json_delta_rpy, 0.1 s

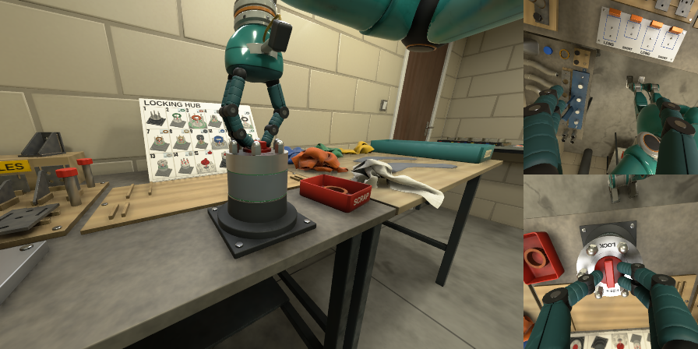R 406 -242 1002, 0 0 -100, 21 98 0, 19, tips 0 -19 145, 12 17 146, -12 17 146. L 339 403 1263, 0 0 -100, 0 -100 0, 126, tips 0 75 145, 12 -74 147, -12 -74 147. Base. Head -40 15. Camera 175 -60 1018, 74 -62 -26, -64 -77 0

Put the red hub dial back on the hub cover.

{"right": {"grip": 0.20, "index": {"index_x": 0.0, "index_y": 0.9, "index_z": 0.0}}}
